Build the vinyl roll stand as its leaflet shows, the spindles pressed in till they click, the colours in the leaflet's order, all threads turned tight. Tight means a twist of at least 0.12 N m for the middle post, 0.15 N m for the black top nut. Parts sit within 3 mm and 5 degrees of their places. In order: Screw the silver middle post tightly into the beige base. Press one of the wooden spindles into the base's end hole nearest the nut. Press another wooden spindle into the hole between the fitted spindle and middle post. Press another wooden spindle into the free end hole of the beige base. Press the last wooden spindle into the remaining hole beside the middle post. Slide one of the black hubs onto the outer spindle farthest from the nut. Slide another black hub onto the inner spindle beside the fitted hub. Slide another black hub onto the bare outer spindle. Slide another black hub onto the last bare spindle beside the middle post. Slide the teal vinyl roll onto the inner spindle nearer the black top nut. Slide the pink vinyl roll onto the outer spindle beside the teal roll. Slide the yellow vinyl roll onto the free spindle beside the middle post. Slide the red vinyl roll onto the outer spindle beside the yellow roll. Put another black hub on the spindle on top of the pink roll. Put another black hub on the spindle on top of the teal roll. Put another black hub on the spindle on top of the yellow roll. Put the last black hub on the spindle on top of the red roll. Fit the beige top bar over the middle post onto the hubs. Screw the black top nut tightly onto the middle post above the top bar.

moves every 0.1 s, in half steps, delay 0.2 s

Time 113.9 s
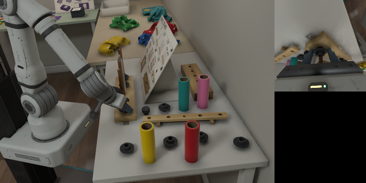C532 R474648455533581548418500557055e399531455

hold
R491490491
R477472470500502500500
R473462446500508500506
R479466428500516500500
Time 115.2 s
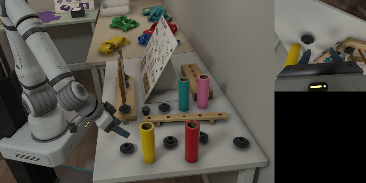C532 R475642415554581523461500592066e396531451

R505502473500514498500
R502502484500508500500
R501500492
R502500496498502500500
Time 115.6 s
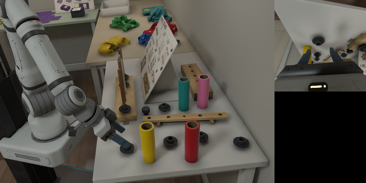C532 R476643406557581515475500597066e398531449

hold
hold
hold
R500528500
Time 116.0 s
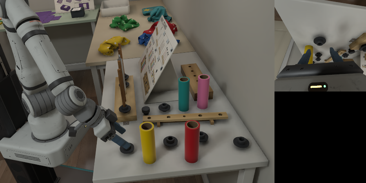C532 R477643406557581514476500597066e398531448

R500556502
R500564500
R500548500502500500479
R498526500
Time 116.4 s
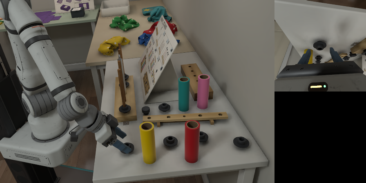C532 R477650406557581514476500597066e401532445

R500510500
hold
R500494500
R498468502500496502500
